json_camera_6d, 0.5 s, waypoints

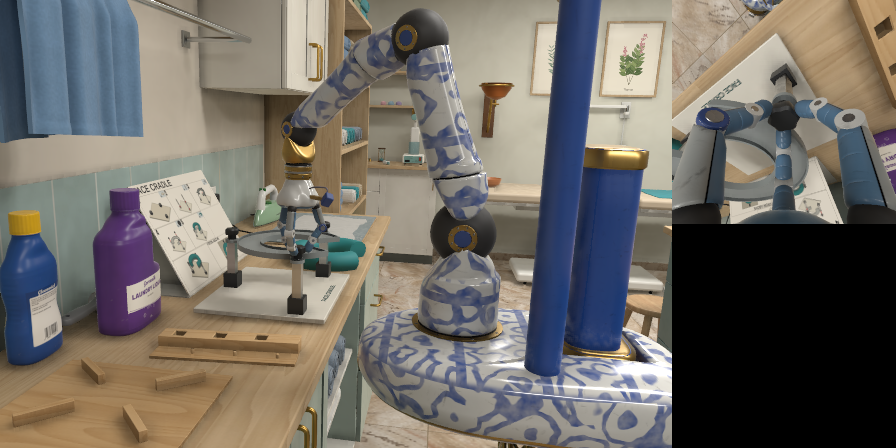R -83 49 1195, -3 98 20, -96 3 -26, 27, tips 0 -22 146, 18 11 146, -18 10 146. Base. Camera 452, 2 -98 -20
{"arm": {"position": [-0.083, 0.049, 1.195], "rotation": [0.262, 0.204, -0.943, -0.965, 0.029, -0.262], "gripper": 0.027, "thumb": [0.000, -0.022, 0.146], "index": [0.018, 0.011, 0.146], "middle": [-0.018, 0.010, 0.146]}, "base": [0.000, 0.000, 0.000]}

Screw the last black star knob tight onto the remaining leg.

{"arm": {"position": [-0.084, 0.050, 1.194], "rotation": [-0.805, 0.101, -0.585, -0.593, -0.172, 0.786], "gripper": 0.012, "thumb": [0.000, -0.008, 0.139], "index": [0.000, 0.000, 0.136], "middle": [0.000, 0.000, 0.135]}, "base": [0.000, 0.000, 0.000]}
